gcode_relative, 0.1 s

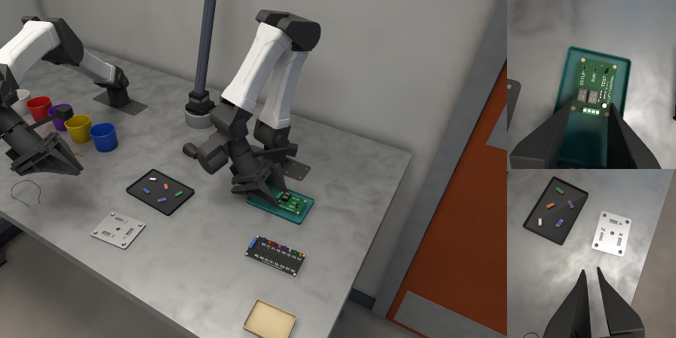R 445 -2 976, -14 52 -84, 83 53 18, 16. L 191 387 872, -3 52 -85, 100 4 -1, 49. Camera 800 672 1549, -65 -38 -66, -52 86 1

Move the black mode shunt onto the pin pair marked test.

T2 G91 G1 X0.2 Y0.5 Z-1.0 A0.2 B-0.2 C0.0 S39.0
